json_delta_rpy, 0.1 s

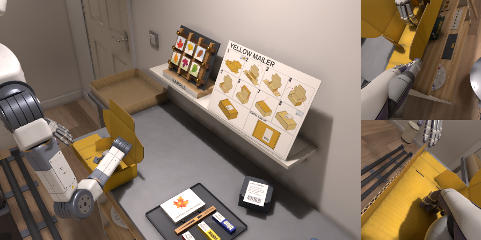R 369 -43 837, 1 1 -100, 0 100 1, 80, tips 15 0 124, 21 95 125, 4 94 125, -13 95 121, -28 95 107. L 209 272 869, -10 10 -99, -73 66 14, 28, tips 55 -104 74, 26 -141 100, 4 -154 101, -17 -145 98, -40 -123 85. Base. Camera -53 -1118 1899, 49 65 -58, 79 -61 -1

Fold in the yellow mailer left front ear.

{"right": {"grip": 0.85}, "left": {"position": {"x": -15.4, "y": -10.4, "z": -1.7}, "rotation": {"roll": -0.7, "pitch": -0.7, "yaw": 2.6}}}
